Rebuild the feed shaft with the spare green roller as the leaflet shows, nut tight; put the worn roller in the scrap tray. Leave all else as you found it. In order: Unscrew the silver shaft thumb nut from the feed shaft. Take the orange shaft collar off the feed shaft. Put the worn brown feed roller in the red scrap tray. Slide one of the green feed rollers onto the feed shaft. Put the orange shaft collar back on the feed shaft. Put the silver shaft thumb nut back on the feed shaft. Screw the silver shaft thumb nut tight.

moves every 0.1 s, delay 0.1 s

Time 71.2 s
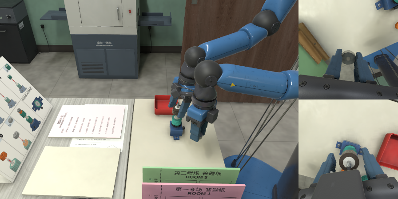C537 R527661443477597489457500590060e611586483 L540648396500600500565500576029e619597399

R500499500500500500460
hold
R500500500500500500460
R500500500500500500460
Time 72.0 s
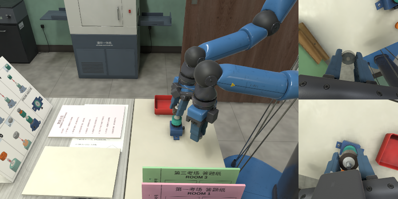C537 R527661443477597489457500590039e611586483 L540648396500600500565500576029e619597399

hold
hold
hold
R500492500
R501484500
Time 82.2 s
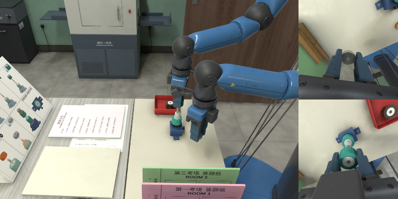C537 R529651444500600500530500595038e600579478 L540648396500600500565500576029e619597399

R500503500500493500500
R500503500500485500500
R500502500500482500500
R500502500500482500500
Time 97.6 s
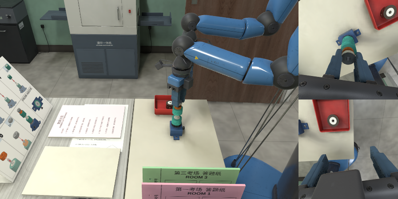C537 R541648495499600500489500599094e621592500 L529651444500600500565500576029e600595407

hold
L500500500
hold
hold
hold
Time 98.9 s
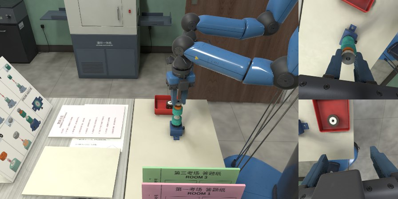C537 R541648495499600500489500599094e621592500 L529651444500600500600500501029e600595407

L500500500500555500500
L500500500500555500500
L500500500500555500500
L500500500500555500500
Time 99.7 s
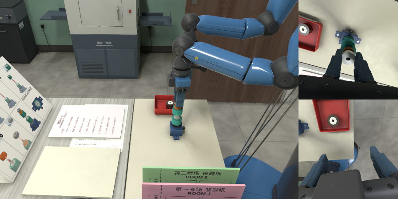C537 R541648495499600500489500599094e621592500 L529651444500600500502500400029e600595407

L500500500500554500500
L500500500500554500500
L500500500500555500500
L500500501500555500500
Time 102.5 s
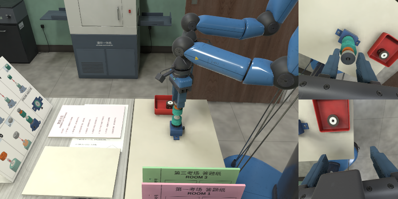C537 R541648495499600500489500599094e621592500 L529651444500600500459500591038e600595407

L500499500500445500500
L500499500500445500500
L500500500500446500500
L501500500500446500500
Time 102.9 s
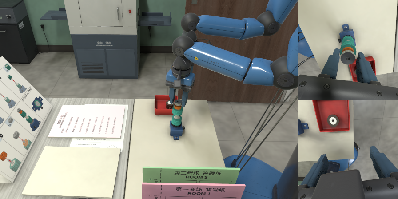C537 R541648495499600500489500599094e621592500 L528651444500600500402500522038e600595407

L501500500500445500500
L500500500500445500500
L500500500500446500500
L500499500500446500500
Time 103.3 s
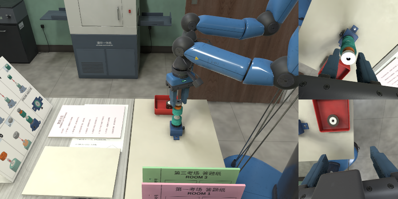C537 R541648495499600500489500599094e621592500 L529651444500600500418500442038e600595407

L500499500500445500500
L500500500500445500500
L500500500500446500500
L500499500501446500500
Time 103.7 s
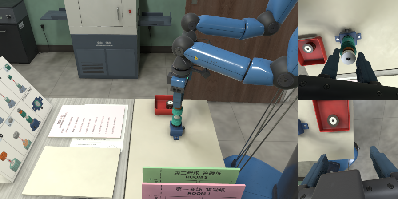C537 R541648495499600500489500599094e621592500 L529651444500600499478499403038e600595408

L500499500501446500500
L500500500500445500500
L500500500500445500500
L501500500500446500500
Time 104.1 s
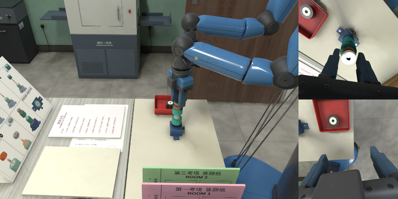C537 R541648495499600500489500599094e621592500 L528651444500600500565500424038e600595407

L501500500500446500500
L500500500500446500500
L500500500500446500500
L500499500500445500500
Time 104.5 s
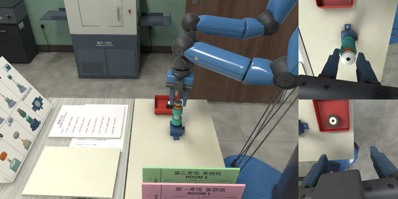C537 R541648495499600500489500599094e621592500 L529651444500600500599500486038e600595407

L500499500500445500500
L500500500500446500500
L500500500500449500500
L500500500500468500500
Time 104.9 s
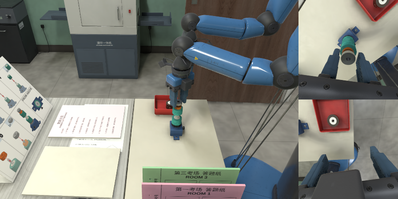C537 R541648495499600500489500599094e621592500 L529651444500600500578500563038e600595407

hold
hold
L501499500500500500462
hold
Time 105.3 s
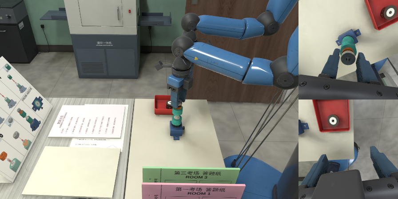C537 R541648495499600500489500599094e621592500 L529651444500600500564500577038e600595407

hold
L500500500
hold
L500500500
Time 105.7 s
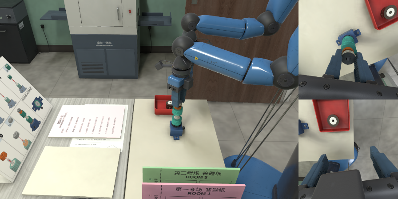C537 R541648495499600500489500599094e621592500 L529651444500600500564500577029e600595407

L500500500500504500500
L500500500500523500500
L500500500500544500500
L500500500500553500500
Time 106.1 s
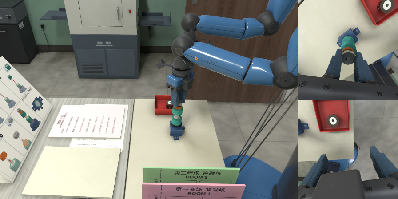C537 R541648495499600500489500599094e621592500 L529651444500600500581500559029e600595407

L500500500500554500500
L500500500500554500500
L500500500500555500500
L500500500500555500500
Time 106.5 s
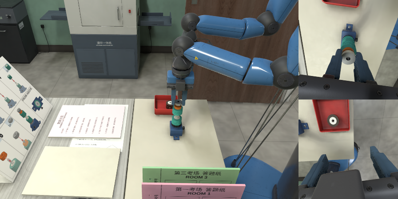C537 R541648495499600500489500599094e621592500 L529651444500600500598500481029e600595407

L500500500500555500500
L500500500500555500500
L500500500500554500500
L500500500500554500500
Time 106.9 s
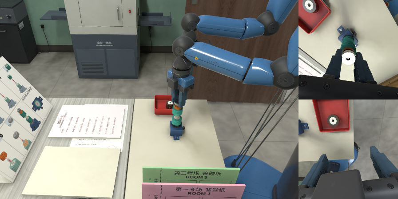C537 R541648495499600500489500599094e621592500 L529651444500600500551500414029e600595407

L500500500500555500500
L500500500500555500500
L500500500500554500500
L500500500500554500500
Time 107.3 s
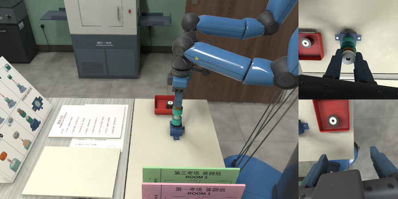C537 R541648495499600500489500599094e621592500 L529651444500600500462500408029e600595407

L500500500500555500500
L500500500500555500500
L500500500500555500500
L500500500500554500500
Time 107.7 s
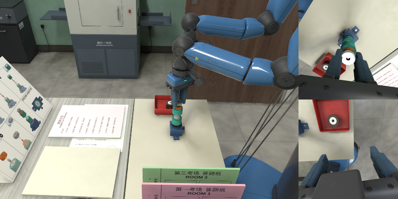C537 R541648495499600500489500599094e621592500 L529651444500600500406500466029e600595407

L500500500500554500500
L500500500500555500500
L500500500500555500500
L500500500500554500500
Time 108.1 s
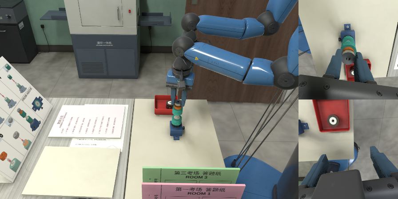C537 R541648495499600500489500599094e621592500 L529651444500600500407500537029e600595407

L500500500500554500500
L500500500500555500500
L500500500500555500500
L500500500500555500500
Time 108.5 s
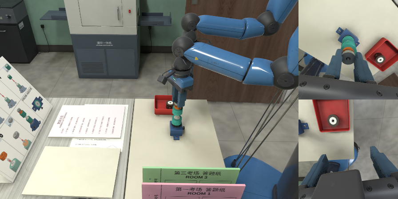C537 R541648495499600500489500599094e621592500 L529651444500600500465500594029e600595407

L500500500500551500500
L500500500500531500500
L500500500500511500500
hold
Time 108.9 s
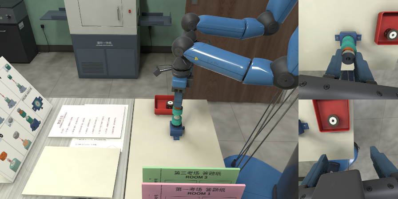C537 R541648495499600500489500599094e621592500 L529651444500600500523500597029e600595407

hold
L500500500500500500510
L500500500500500500509
hold
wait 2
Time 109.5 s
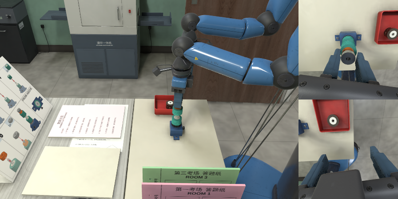C537 R541648495499600500489500599094e621592500 L529651444500600500523500597039e600595407

hold
L500500500500496500500
L500500500500477500500
L500500500500456500500
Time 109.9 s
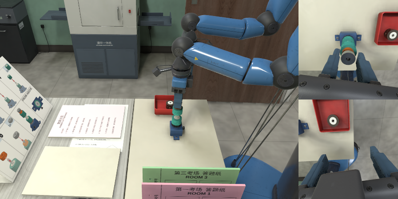C537 R541648495499600500489500599094e621592500 L528651444500600500516500599038e600595407

L501500500500447500500
L501499500500446500500
L500499500500446500500
L500500500499445500500
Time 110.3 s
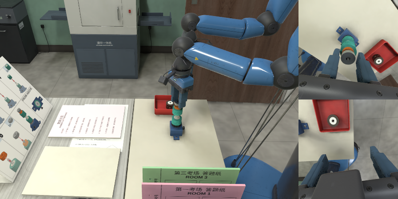C537 R541648495499600500489500599094e621592500 L529651444500600500433500574038e600595407

L500500500499445500500
L500500500500446500500
L500500500500446500500
L500500500500446500500
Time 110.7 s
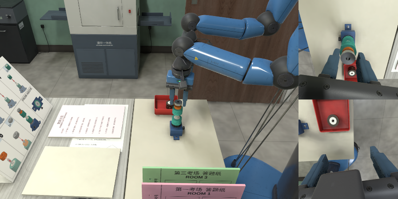C537 R541648495499600500489500599094e621592500 L528651444500600500401500511038e600595407

L500499500500445500500
L500499500500445500500
L500500500500445500500
L501500500500446500500
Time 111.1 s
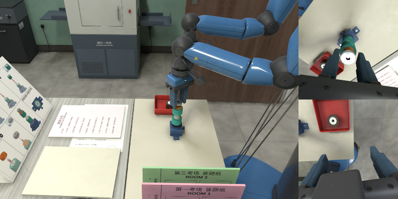C537 R541648495499600500489500599094e621592500 L528651444500600500425500434038e600595408

L501500500500446500500
L500500500500445500500
L500500500500445500500
L500499500500446500500
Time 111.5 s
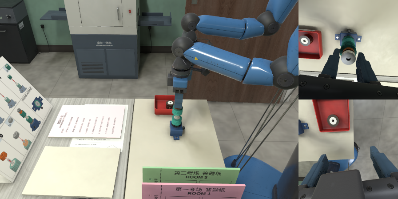C537 R541648495499600500489500599094e621592500 L529651444500600500498500400038e600595408

L500499500500446500500
L500500500500446500500
L500500500500445500500
L500499500500445501500
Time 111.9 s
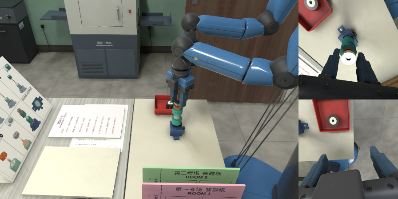C537 R541648495499600500489500599094e621592500 L529651444500600500579500439038e599595408

L500499500500446501500
L501500500500446500500
L501500500500446500500
L500500500500445500500
